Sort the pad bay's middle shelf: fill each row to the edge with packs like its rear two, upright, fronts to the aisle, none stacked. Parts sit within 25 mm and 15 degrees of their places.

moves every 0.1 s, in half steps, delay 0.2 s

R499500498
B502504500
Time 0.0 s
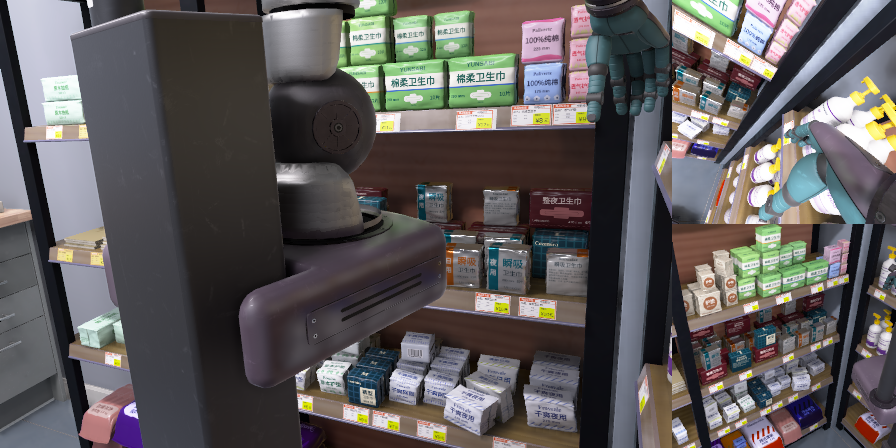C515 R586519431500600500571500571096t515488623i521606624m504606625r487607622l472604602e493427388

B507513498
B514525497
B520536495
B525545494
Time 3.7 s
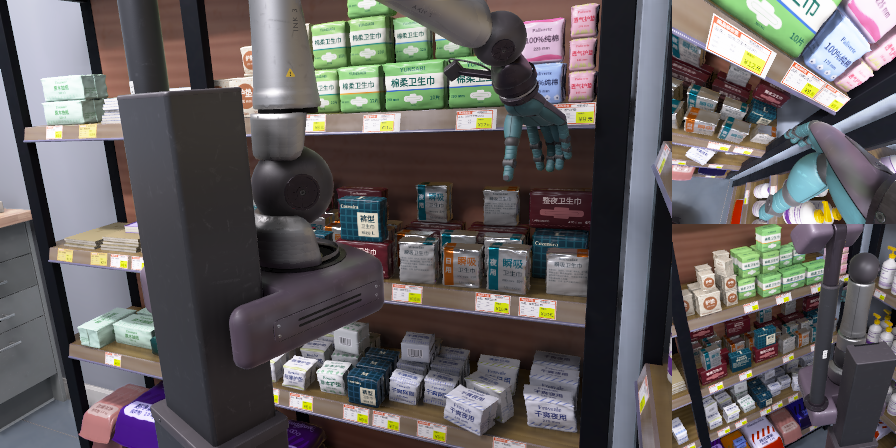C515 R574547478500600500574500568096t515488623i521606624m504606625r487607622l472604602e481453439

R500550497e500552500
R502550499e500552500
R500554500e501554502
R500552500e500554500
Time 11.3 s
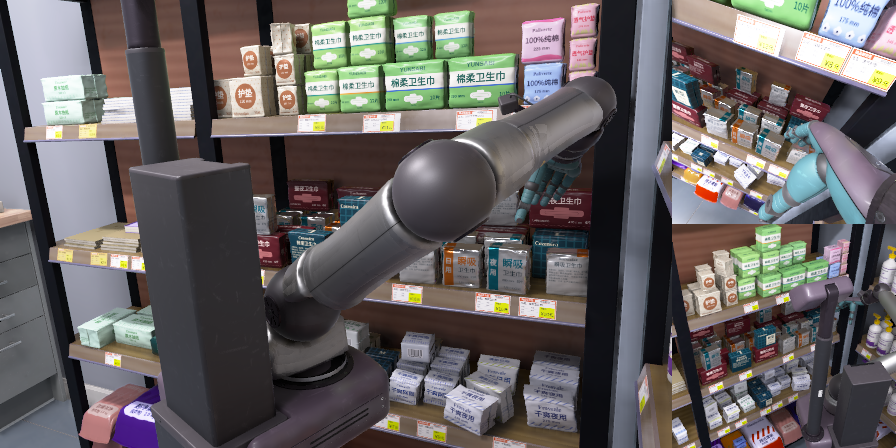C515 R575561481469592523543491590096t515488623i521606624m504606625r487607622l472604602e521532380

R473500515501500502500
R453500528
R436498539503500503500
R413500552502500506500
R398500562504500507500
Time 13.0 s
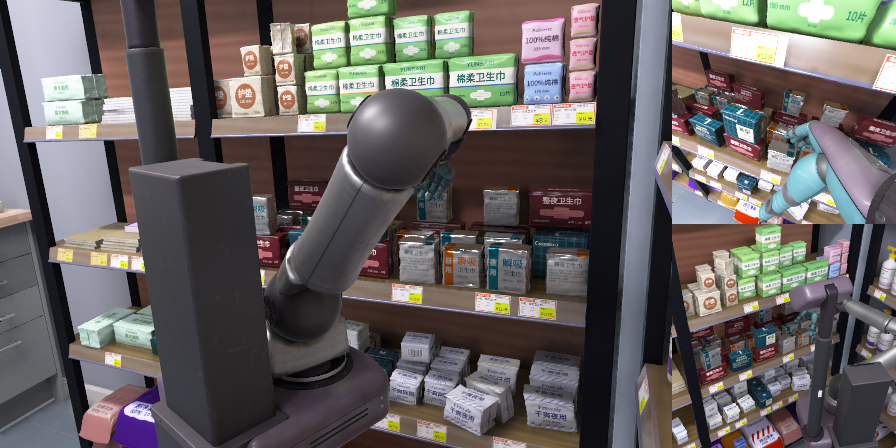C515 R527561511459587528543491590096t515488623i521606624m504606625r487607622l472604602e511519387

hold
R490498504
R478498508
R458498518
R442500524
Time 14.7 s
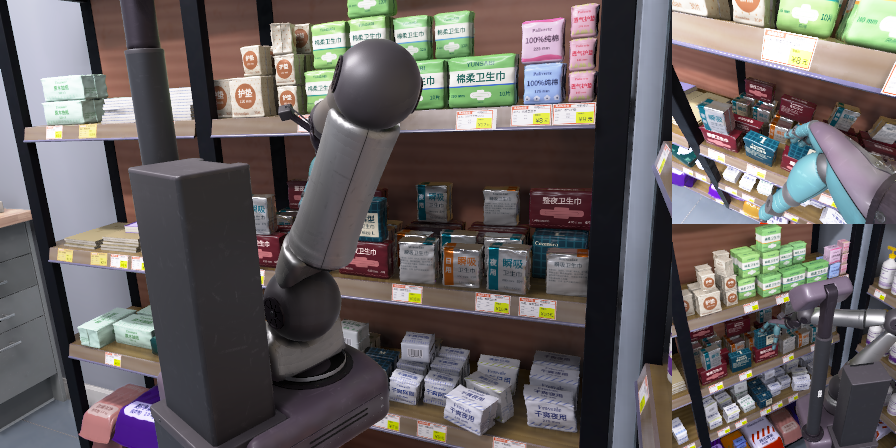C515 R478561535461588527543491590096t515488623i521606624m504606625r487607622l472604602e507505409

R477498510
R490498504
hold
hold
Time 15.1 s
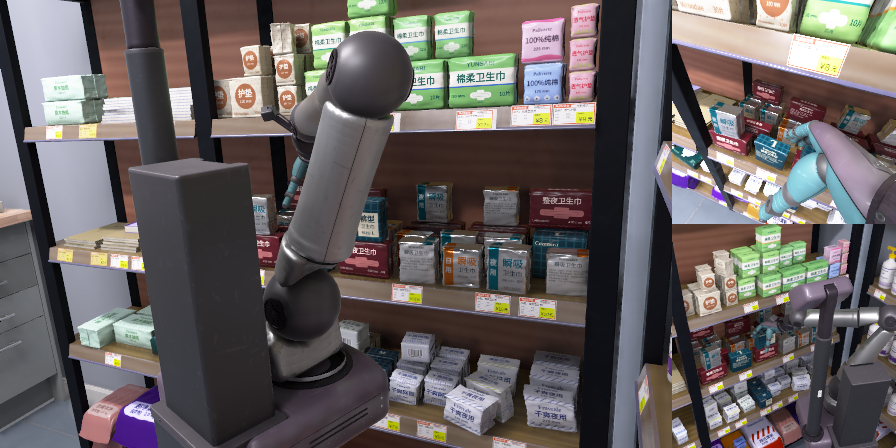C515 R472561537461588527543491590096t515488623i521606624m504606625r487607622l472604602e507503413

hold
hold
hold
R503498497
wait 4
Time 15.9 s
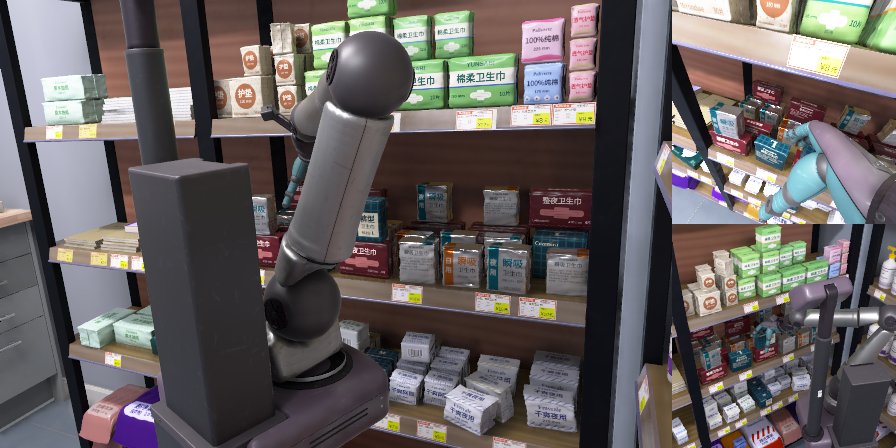C515 R473561537461588527543491590096t515488623i521606624m504606625r487607622l472604602e507503413

R509500495500500497500
R523500490500502494500t500505501i500495501m500494500r500494500l500496502e513508491
R542502482501504489500t500512501i500488501m500488500r500488500l500491505
R561504476501504486500t500508501i500493501r500489500l500492504
R582506469501506480500t500506500i500495500m500495500r500495500
R598508463503508476500t500502500r500498500e522530449
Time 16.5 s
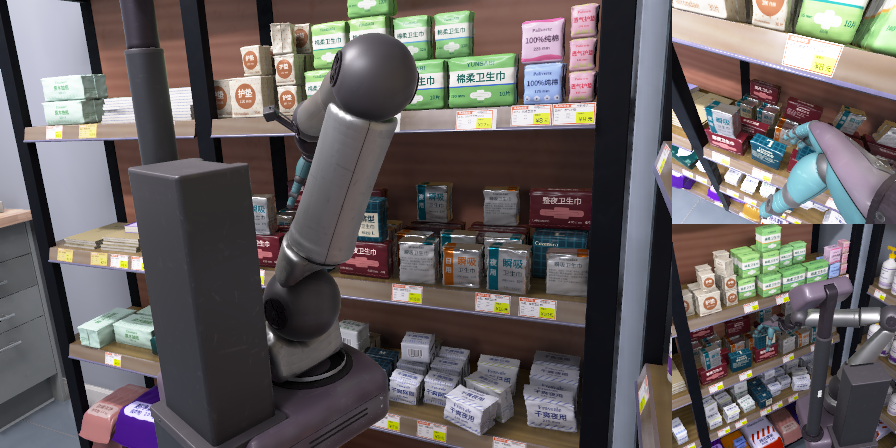C515 R477561535464589528544489589087t515496624i521597626m504598625r488598622l472599605e509505410

R612510459503508473500t500507501i500496500m500499500e528538444
R619512458503508473500t500503500i500499500e528542441
R622516458503506473500t499500500
R623516459505506475500t500498500
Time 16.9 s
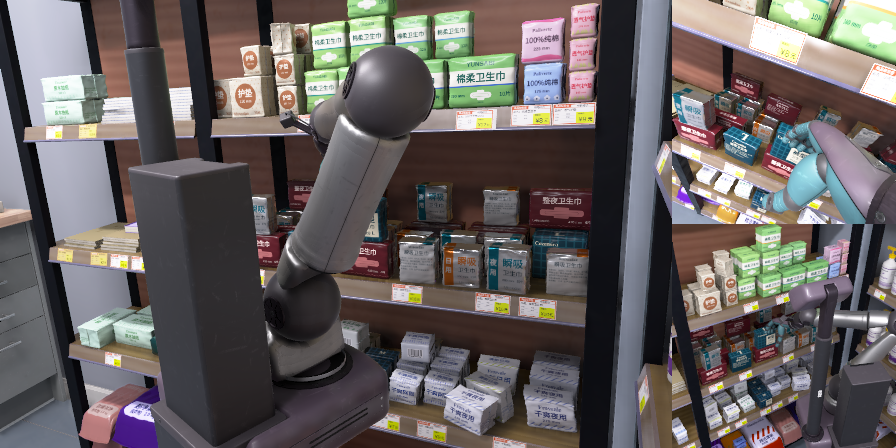C515 R494563529478593531545482587078t515501625i521594626m504595625r488595622l472595607e513511401

R623518459506504479500t500498500
R625520464507502481500
R626524465507502481500
R626526468507502481500
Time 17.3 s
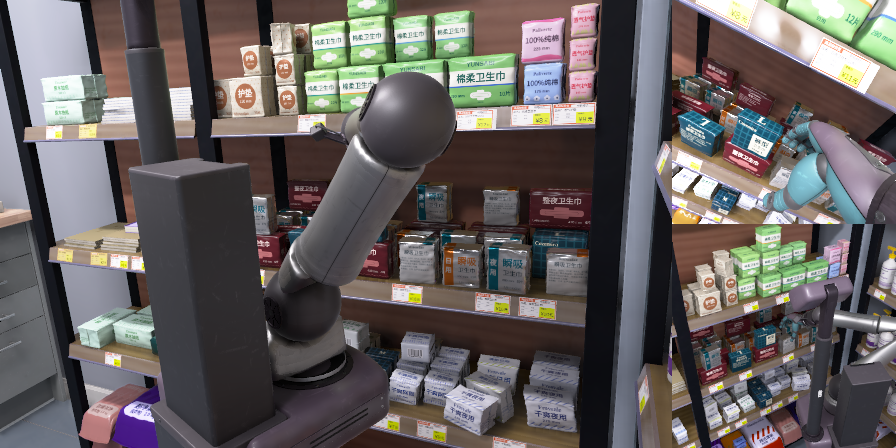C515 R516566523491594533545474585079t515500625i521594626m504594625r488595622l472595607e516519391

R625528471506502482500
R625528474507504483500
R626530478508504482500
R625532479507506481500
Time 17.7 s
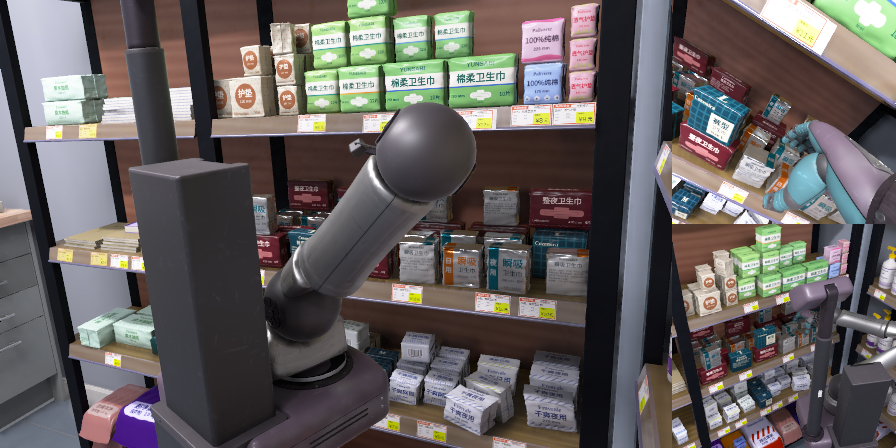C515 R537570517501593537542466584079t515500625i521594626m504594625r488595622l472595607e520526385

R622532482507506481500e522522494
R616530484506508482500e514508504
R605528486507508483500e509498511
R587524488505508485500
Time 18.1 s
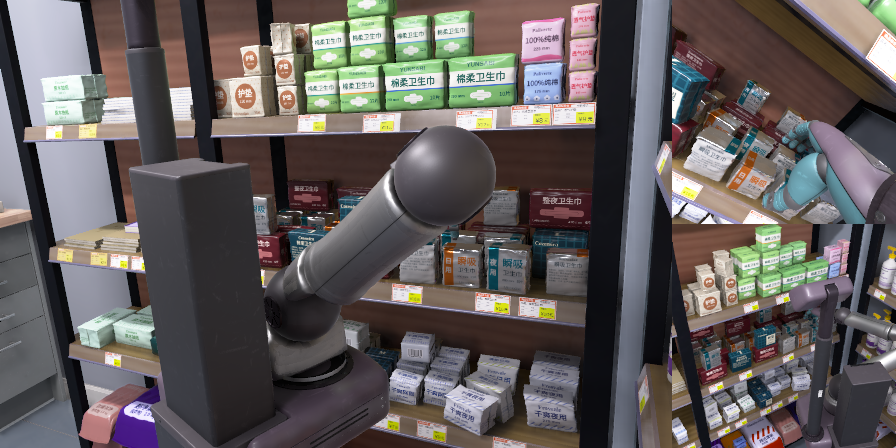C515 R559575514512590541541458581079t515500625i521594626m504594625r488595622l472595607e524530384

R566520491504506489500
R544514493503504492500
R526508496
hold
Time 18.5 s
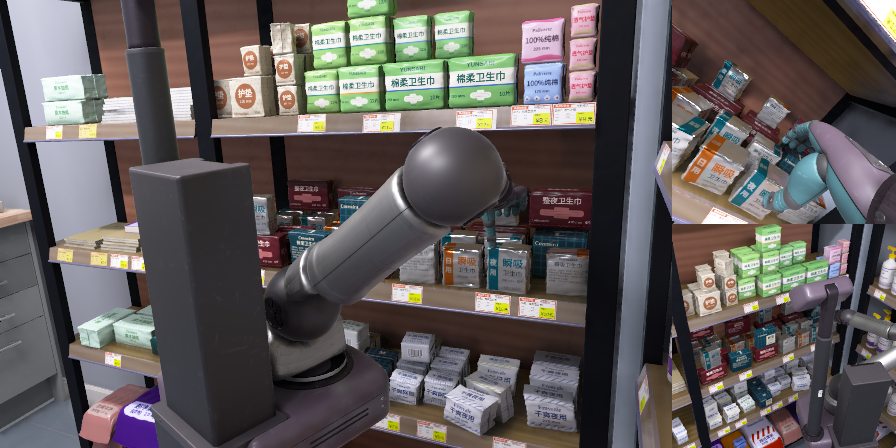C515 R574579512520588543540453578079t515500625i521594626m504594625r488595622l472595607e525529386

hold
hold
hold
hold
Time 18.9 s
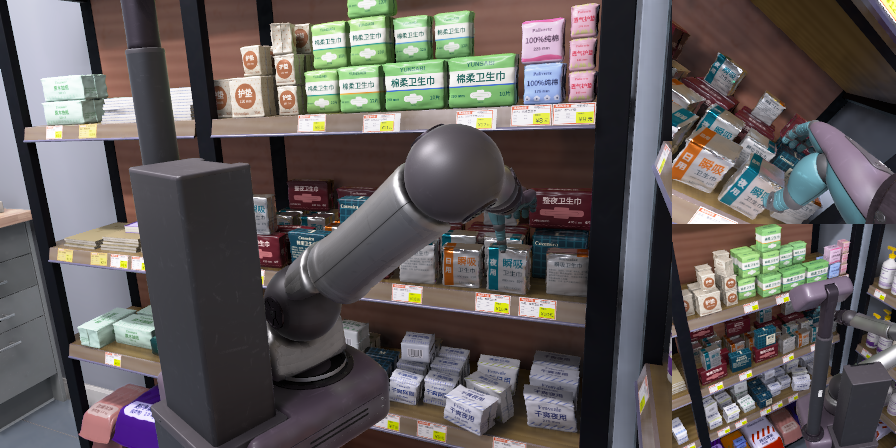C515 R576580512522587543540451578079t515500625i521594626m504594625r488595622l472595607e525529386

hold
R496498501
hold
hold
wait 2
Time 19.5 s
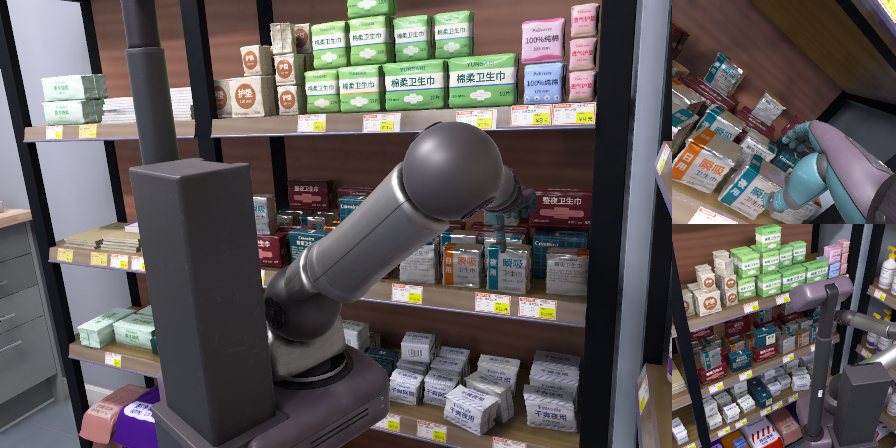C515 R576580512522587543540452578079t515500625i521594626m504594625r488595622l472595607e524528387

R502508506500502500500
R506516513e487456540
R507526518499502498500e507476536
R507534518499502498500e538524510
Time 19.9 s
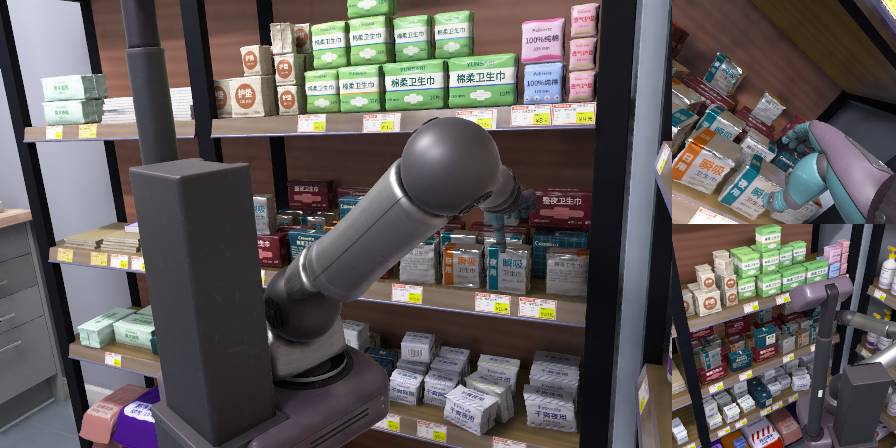C515 R577581513522587543541452577079t515500625i521594626m504594625r488595622l472595607e523525390

R506542513e560566487
R505546509e565586478
R501546504500502500500e558586479
R498544501m500499500r500499500l500496502e548576482
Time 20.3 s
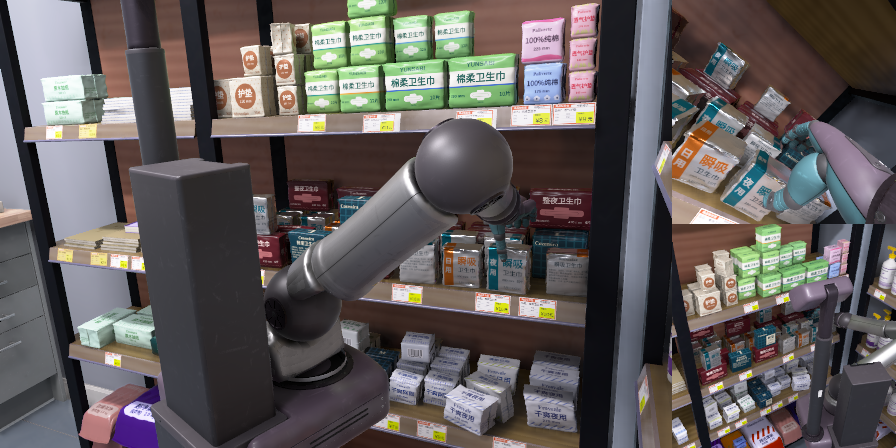C515 R578588515523588542541452577079t515500625i521594626m504594625r488595622l472595607e531532390

R497540500t500504500i500496500m500495500r500495500l501495502e536564487
R499536498e528552489
R499526498i500496500m500495500r500495500e519538494
Rt500501500i500501500m500499500e510520496
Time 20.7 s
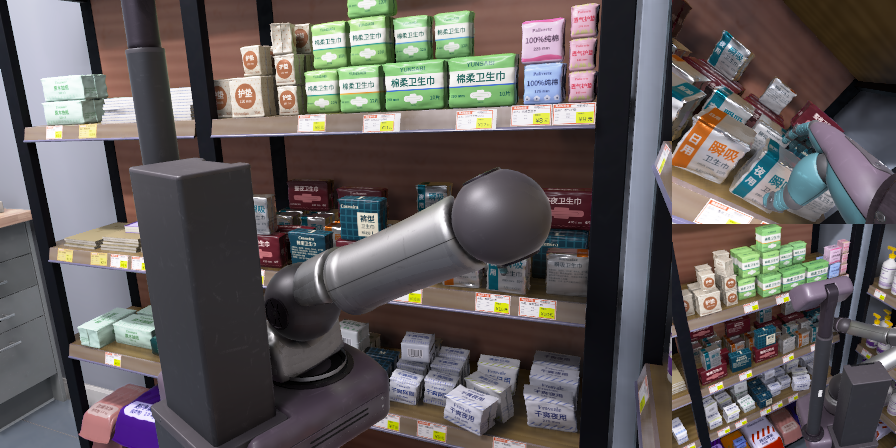C515 R578595515523588542542452577073t515503625i521591626m504591625r488591622l473591609e538543387

Rt500504500i500498500m500499500e503508497
R497500500t500499500i500501500r500498500l500499500e500502500
Rt500503500i500498500m500498500r500496500l500496500
Rt500504500i500495500m500494500r500494500l500494500
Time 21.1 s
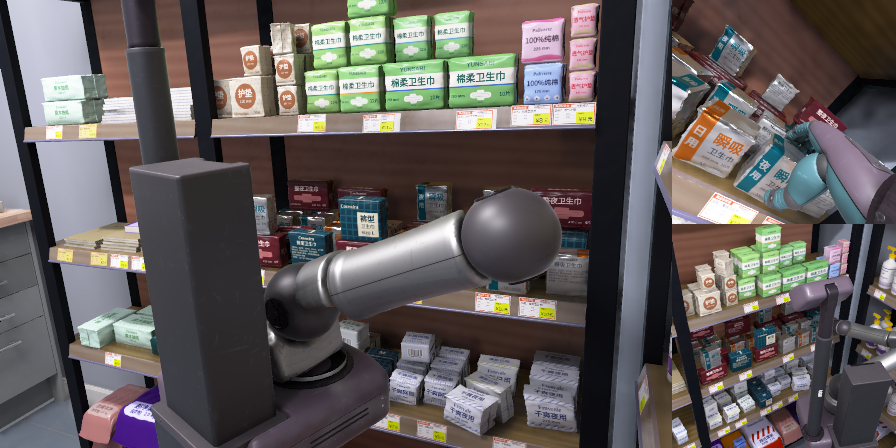C515 R578597515523588542542452577069t515505625i521590626m504589625r488588622l473590609e539546386

Rt500510500i500489500m500488500r500488500l500487500
Rt500510500i500489500m500488500r500489500l500493500
Rt500510500i500489500m500493500r500495500l500494500
Rt500508500i500495500m500495500r500497500l500497500
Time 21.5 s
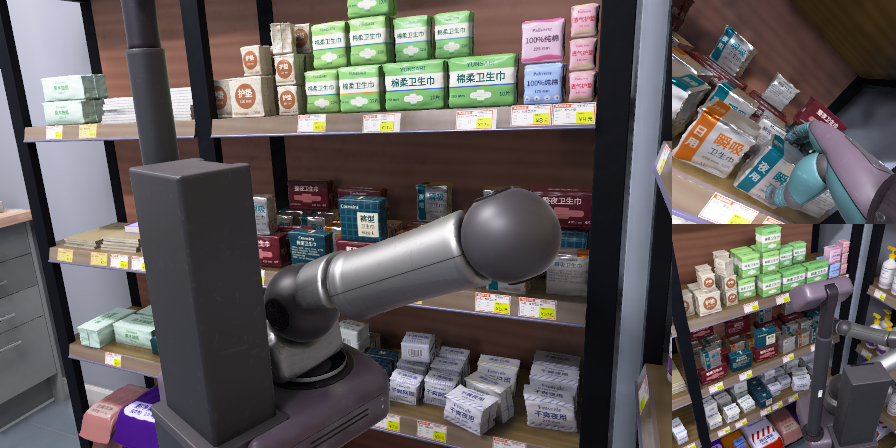C515 R578597515523588542542452577052t515512625i521581626m504578625r488577622l473579609e539546386

Rt500503500i500495500r500498500
Rt500504500
Rt500503499r500494500l500494500
Rt500509498i500496499m500498499r500494500
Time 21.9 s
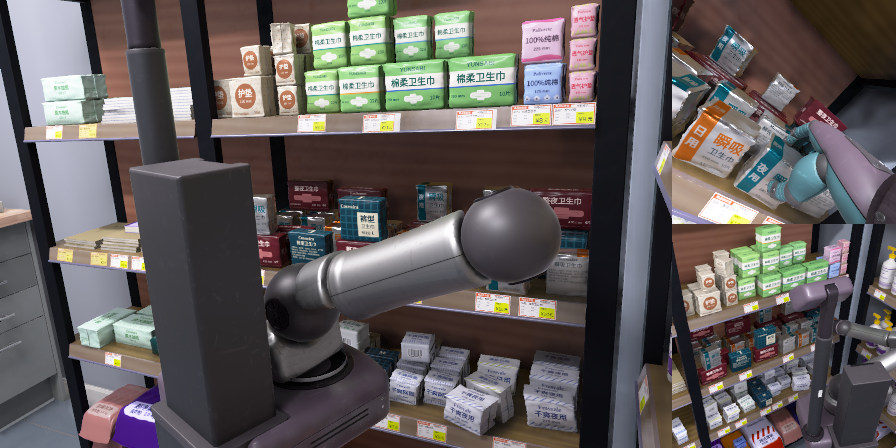C515 R578597515523588542542452577044t515515625i521575626m504574626r488575622l473576609e539546386

Rt501514498i500493499m500496499r500494500l500495500
hold
R497494500t500512498i500494499l500498500e497492503
R497486500t500509499m500497500r500497500l500497500e493482504
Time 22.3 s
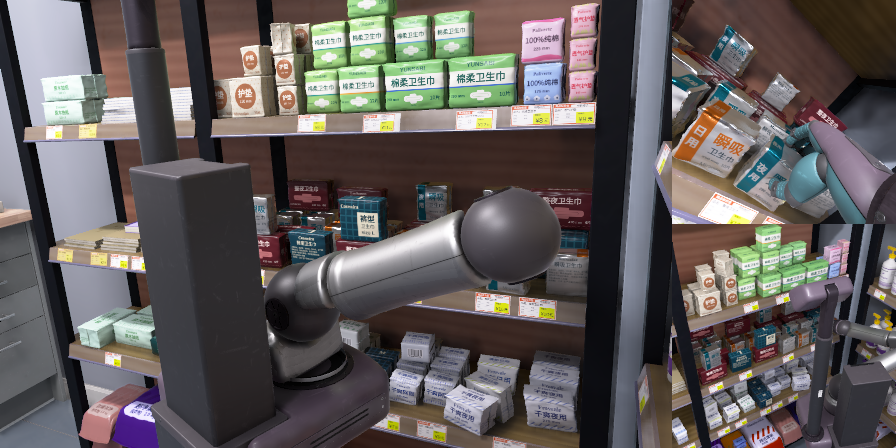C515 R578597515523588542542452577035t516521624i521571625m504572625r488569622l472571609e539546386

R497474500t500506499r500496500l500497500e484466506
R500464500t500504499i500498500m500498500l500497500e474450509
R500460500t499504499e471446512
R499464498t499503499e471450512
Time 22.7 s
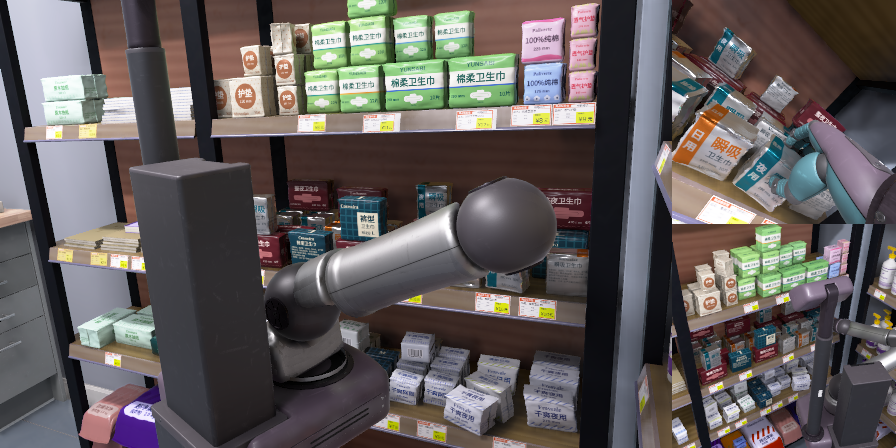C515 R578594515523588542542452577034t516521624i521570625m504570625r487567622l472568609e537541387

R497474500t499504500i500498500e478464508
Rt499504500e488480505
R497492500502500499500t499504500i500499500e496492501
Rr500498499
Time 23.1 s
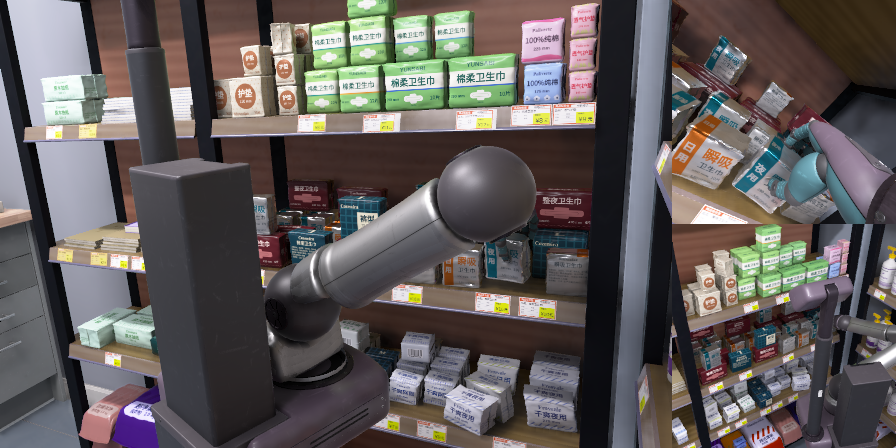C515 R578589515523588542542452577037t516518625i521570625m504570625r487567622l472568609e533535389

hold
hold
hold
hold
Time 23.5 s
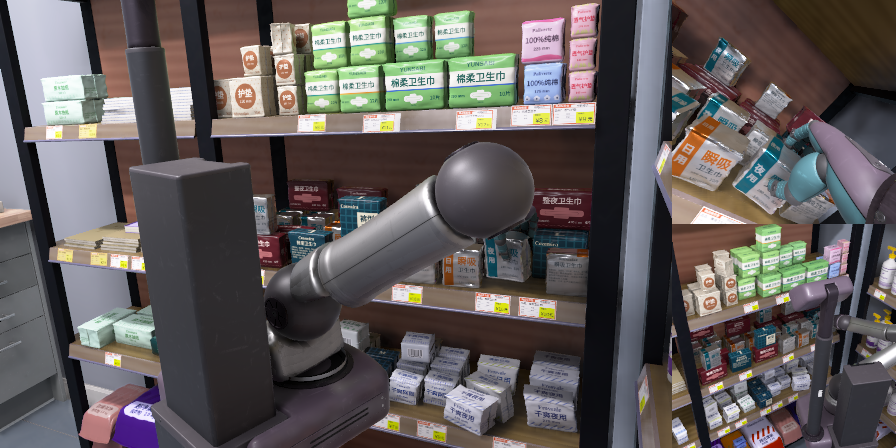C515 R578589515524587542542451577037t516518625i521571625m504570625r487566622l472567609e533534389

Rt500504499e503508497
Rl500499500e513528491
Re524552482
Re533572477
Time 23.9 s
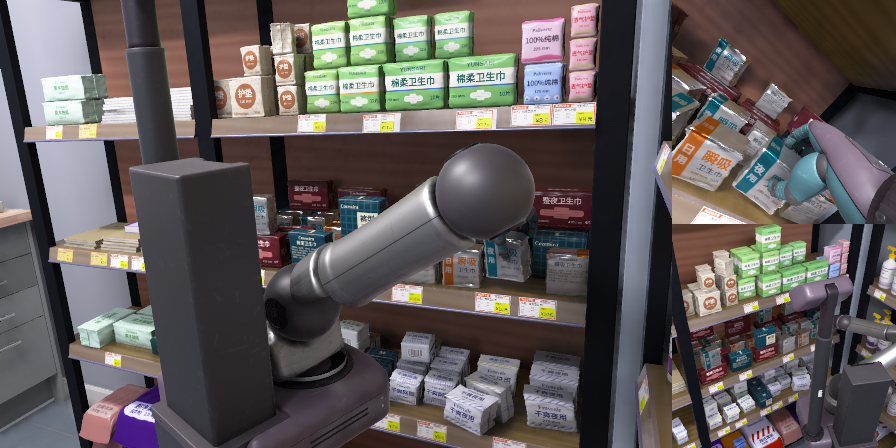C515 R578589515524587542542452577038t516517625i521571625m504570625r487566622l472567609e534536388

Re537586479
Re537592481
Re535594486
Rt499505500e526574493
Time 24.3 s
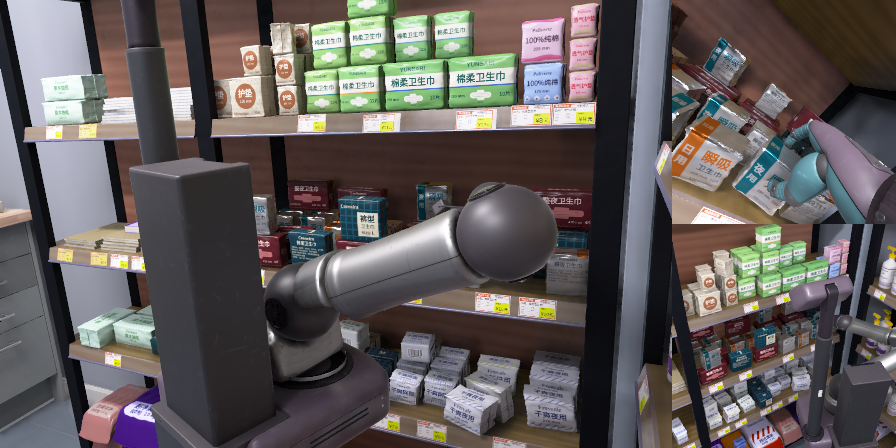C515 R578589515524587542542452577038t516517625i521571625m504570625r487566622l472567609e540549385

hold
hold
hold
hold
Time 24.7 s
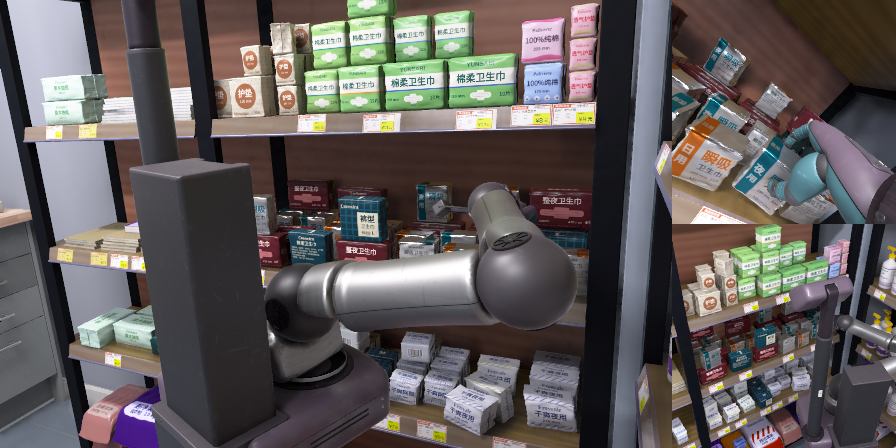C515 R578589515524587542542452577038t516517625i521571625m504570625r487566622l472567609e543558384

R502488499
R502474499500498500500
R506454498499496498500
R506438498
R508424501499494498500e495476507
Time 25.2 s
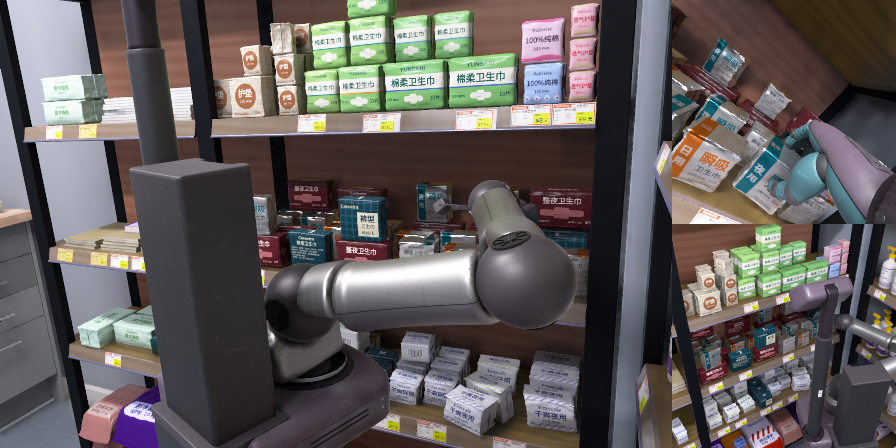C515 R578587515523587542541452577038t516517625i521571625m504570625r487566622l472567609e542556384

R505420506498490501500e506488513
R503428519498488501500e517498520
R499444533500488503500
R499464548500488503500
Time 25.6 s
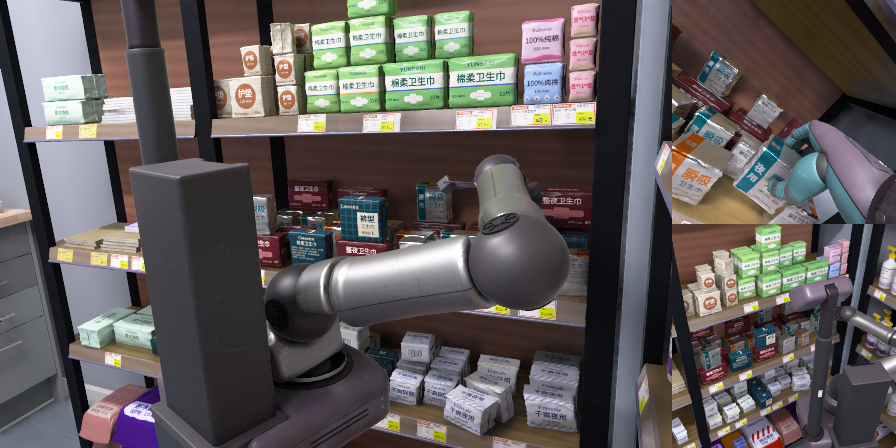C515 R580575516522588542538452579038t516517625i521571625m504570625r487566622l472567609e542552386

R500478561500490503500
R502488567498490501500
R504492565497492503500
R504498557497494503500
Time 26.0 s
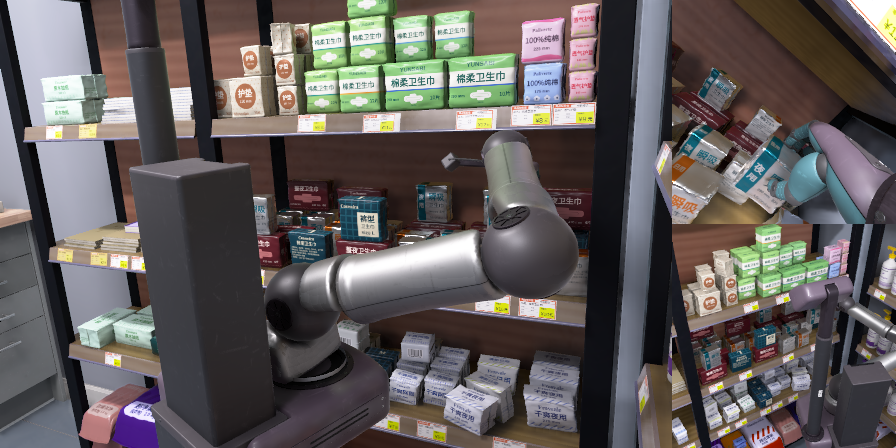C515 R580569524517588543533453582038t516517625i521571625m504570625r487566622l472567609e548552394

R502502546497496503500e525502547
R501510528
R500518516499498498500
R500520506
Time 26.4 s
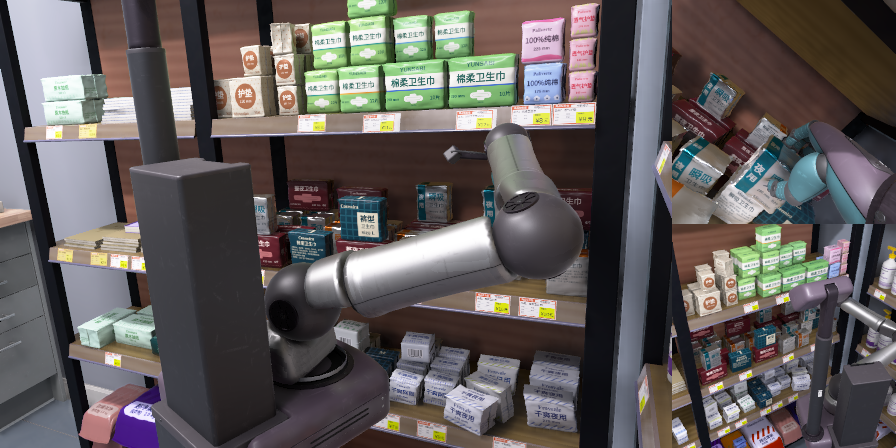C515 R581569534514590542531456584038t516517625i521571625m504570625r487566622l472567609e552551403

R498520501i500499500m500500501r500499500
R497512500500500500500t499499500i500505501m500506501r500506501l500507501
Rt499490500i500515501m500516501r500514502l499518501
Rt500484499i500521499m500517500r500526500l498525498
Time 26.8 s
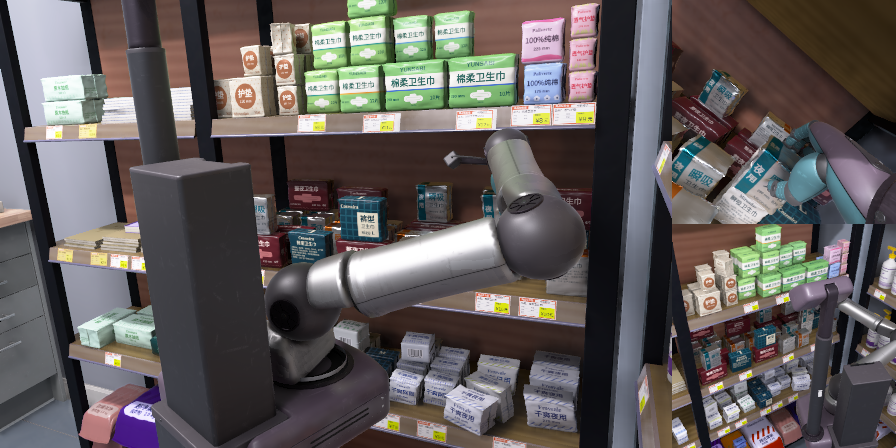C515 R581572535515590542530456584038t515517625i521571626m504570626r487566622l472567609e553552403

Rt500484499i500518499m500517499r500522499l500518498
Rt500490499i500510499m500511499r500515498l502509498
Rt500496500i500503500
Rl501503499
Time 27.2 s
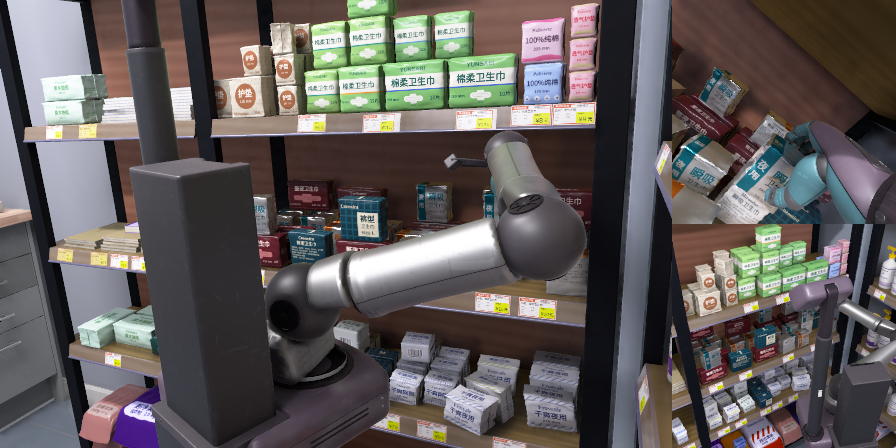C515 R581573535514590542530456584074t515502624i521593625m504590626r487591622l471592608e553552403

hold
hold
hold
R499490498504500499500
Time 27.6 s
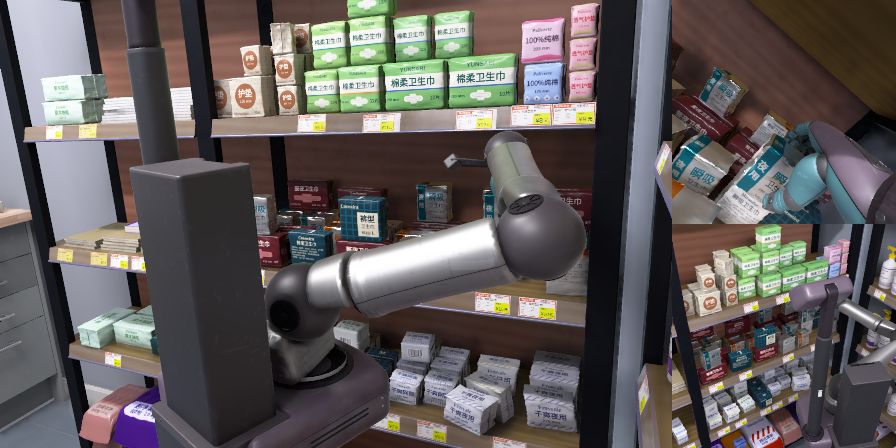C515 R581573535514590542530456584079t515500624i521594625m504594625r487595621l472595607e553552403

R497482497509500498500t500504500i500495500m500496500r500495500l500497501
R499472496510500496500
R501468492509502492500t500504500m500496500
R508470485504506489500t500504500
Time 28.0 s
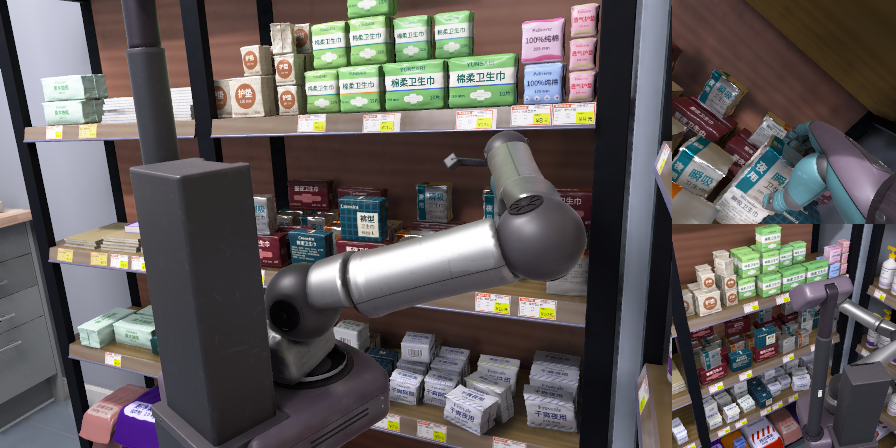C515 R581571535515588544530453583075t515501625i521591626m504592625r487592621l472592608e553553402

R517474474498512483500t500499500e479472481
R530480461492518478500t500501500
R538484452488522474500
R541492446482524470500t500501500
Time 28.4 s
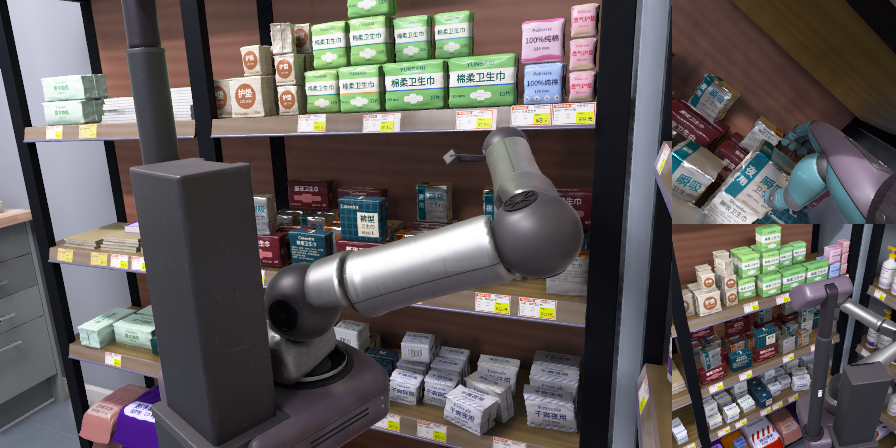C515 R584566532523586545530450581070t515504625i521589625m504589625r487590621l473589609e549548399

R541500449479524470500
R539514450474524470500e465446499
R537526455472522471500
R533540456470520471500
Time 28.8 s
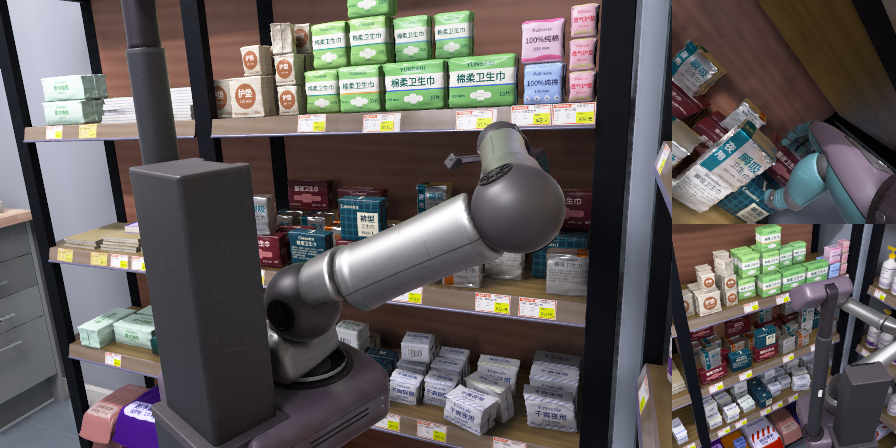C515 R592565523542585531533453582070t515505625i521589625m504589625r487590621l473589609e542538397

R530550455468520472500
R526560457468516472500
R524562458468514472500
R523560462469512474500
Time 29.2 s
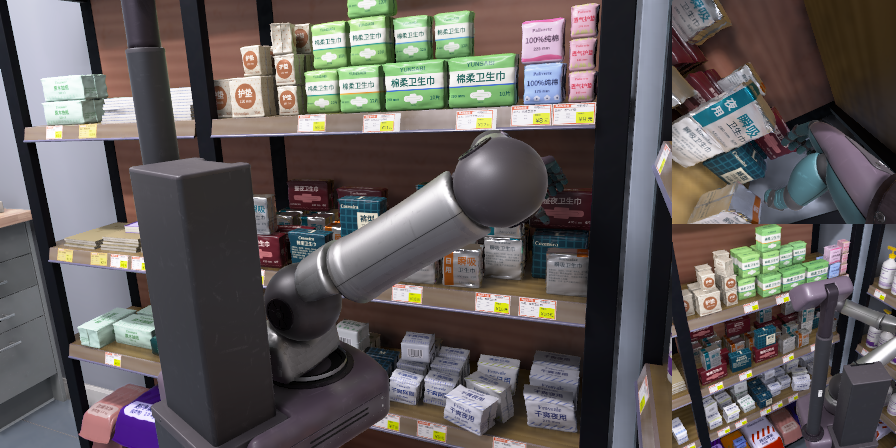C515 R598572514559580510537463585070t515505625i521589625m504589625r487590621l473589609e539532399

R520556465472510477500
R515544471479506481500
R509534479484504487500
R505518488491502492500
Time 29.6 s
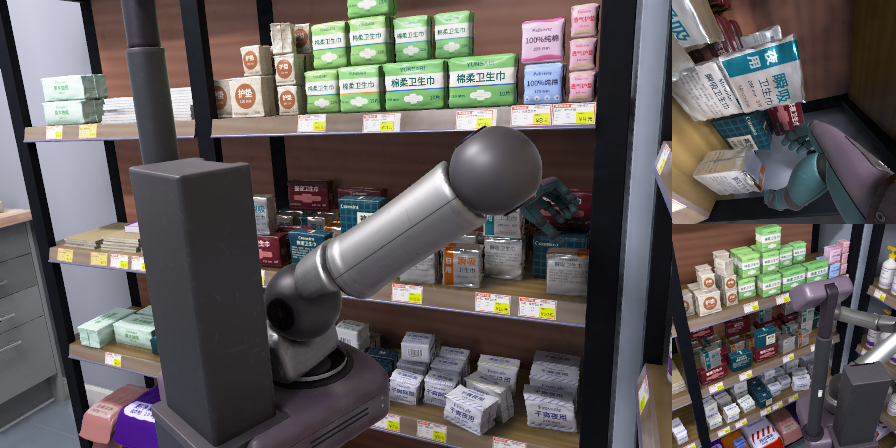C515 R603582507570571493538473588070t515505625i521589625m504589625r487590621l473589609e540531401

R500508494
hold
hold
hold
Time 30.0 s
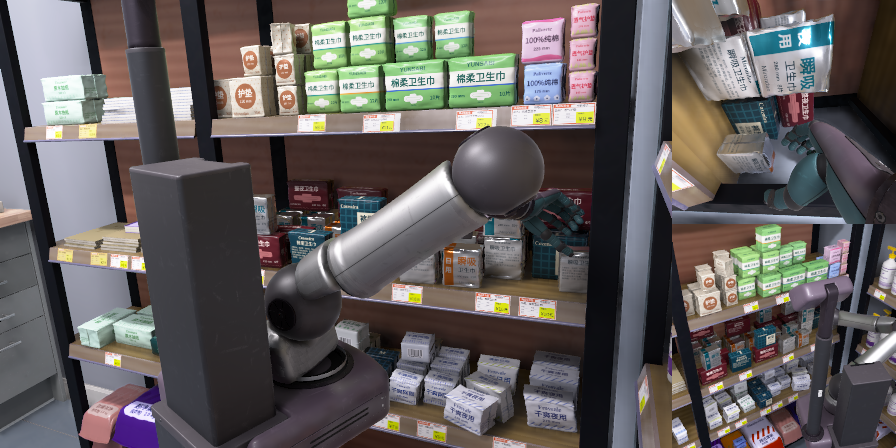C515 R604586505573568488538476589070t515505625i521589625m504589625r487590621l473589609e540532402

R504498502500498500500
R510498502500496500500e506512498
R514498504500494500500
R512498505
R508498503
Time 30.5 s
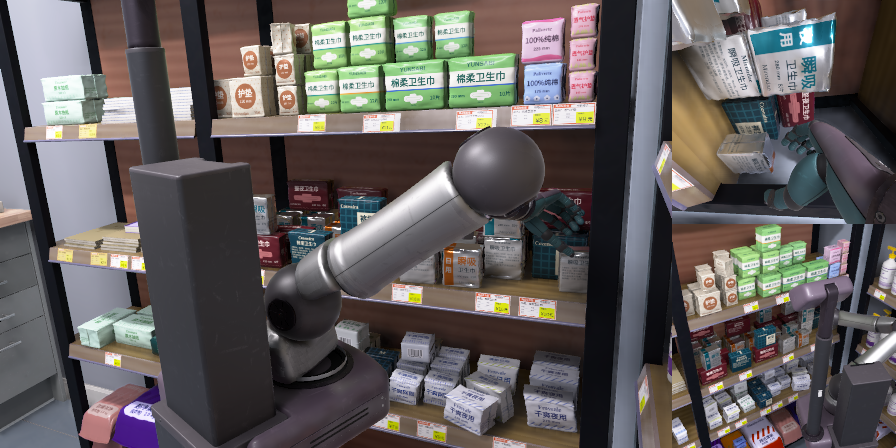C515 R605586506573568489536476590070t515505625i521589625m504589625r487590621l473589609e541533402

hold
hold
hold
R501502507500498500500
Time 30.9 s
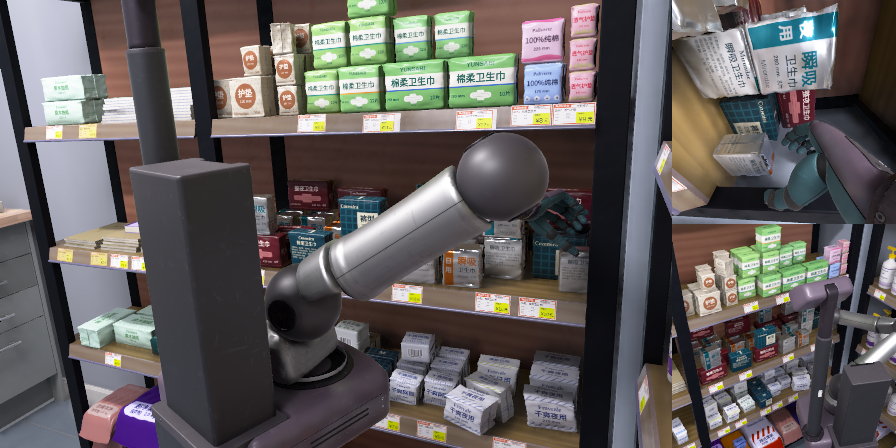C515 R607586506573568490535476591070t515505625i521589625m504589625r487590621l473589609e541533402

R505506515500496500500
R507516520
R507524520500496497500
R505534515
R501538507
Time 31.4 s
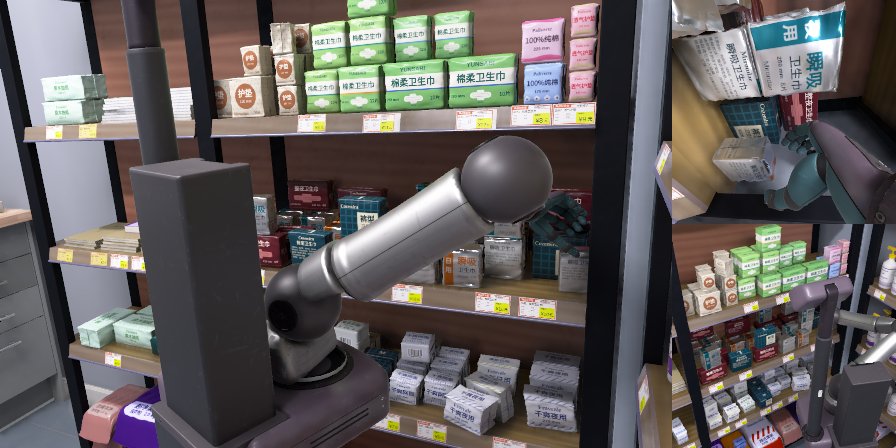C515 R608588509573567491533476591070t515505625i521589625m504589625r487590621l473589609e544536404

R498540501
R497538500t500504500i500495500m500495500r500495500l500497500
R497534500l500497500
R497528500t500504500m500495500r500495500l500498500
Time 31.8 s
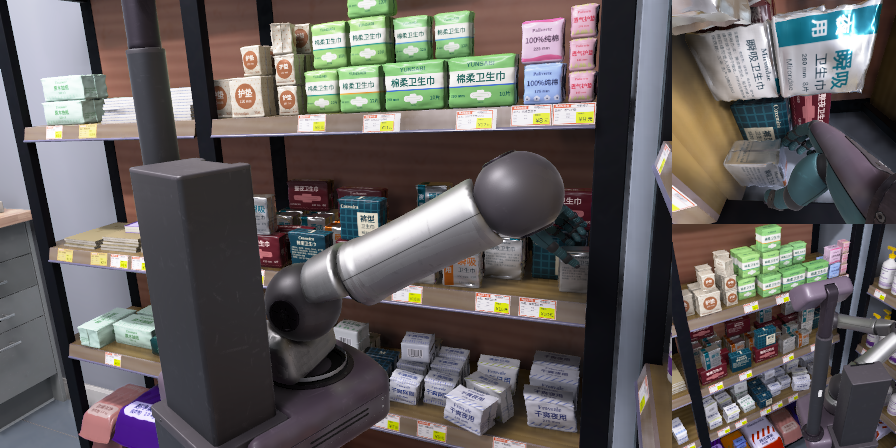C515 R608595510574567492532476591068t515505625i521588625m504588625r487589621l473588610e548540404

R499518498i500499500m500499500r500494500l499498499
Rt500506500i500497500m500498500l499499498
Rt500501500i500499500m500499500r500495500l499498498
Rt500506500i500496500m500497500r500496500l499499499
